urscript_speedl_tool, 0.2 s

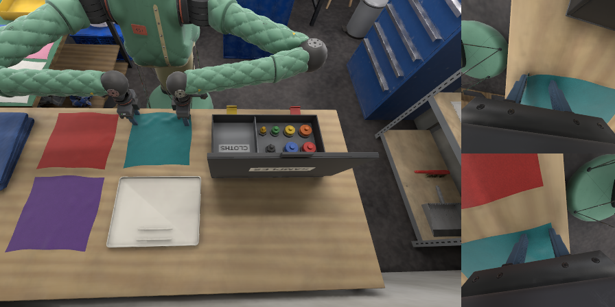R -378 812 540, 0 100 0, -2 0 100, 43. L -157 812 543, 0 100 -1, 3 -1 -100, 45. Base. Camera 825, 4 91 42, 100 -4 0

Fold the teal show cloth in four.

speedl(in_tool([0.000, 0.000, 0.000, 0.00, 0.00, 0.00]), a=5) # right
rq_move(174) # right
speedl(in_tool([0.002, 0.003, 0.000, 0.03, 0.02, 0.00]), a=5) # left
rq_move(169) # left
set_base([0.000, 0.000, 0.00])
